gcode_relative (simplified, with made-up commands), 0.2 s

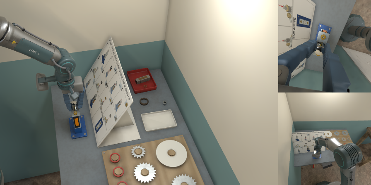R 416 317 151, 0 0 -100, -92 -39 0, 25. Base. Camera 773 -475 1145, -6 68 -73, 99 14 4

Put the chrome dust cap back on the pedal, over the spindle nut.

G91 G1 X0.0 Y0.1 Z-3.9 A0.0 B0.0 C0.0 S13.8
